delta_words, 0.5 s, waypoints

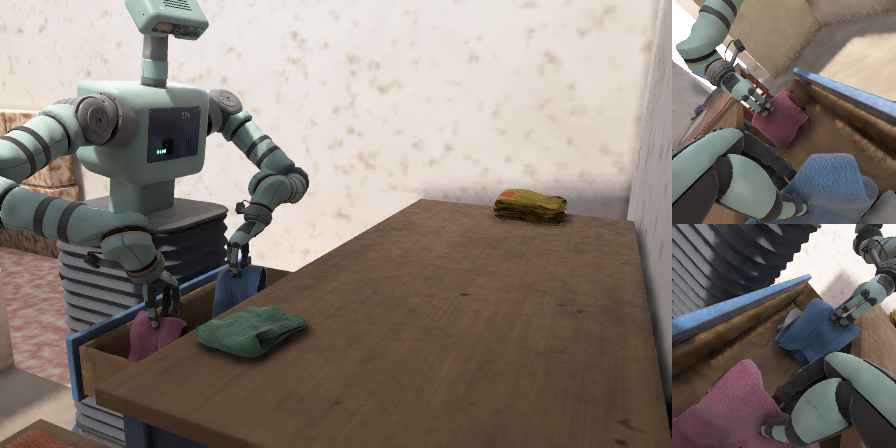R -319 429 936, -4 100 -8, 42 9 90, 9, tips 13 26 106, 18 47 106, 3 48 106. L -211 404 1146, -3 100 -7, 40 7 91, 13, tips 11 -25 106, 18 -50 106, 4 -50 106. Base. Camera 1214, 0 25 97, 100 -1 0

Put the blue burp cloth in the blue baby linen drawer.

R right 31 down 66 away 67 tipnear 3 tipleft 1 close 9t500507498i500497499m500498499 L right 31 down 66 away 67 tipnear 1 close 13t501493499i500504499m500503499 B500500500
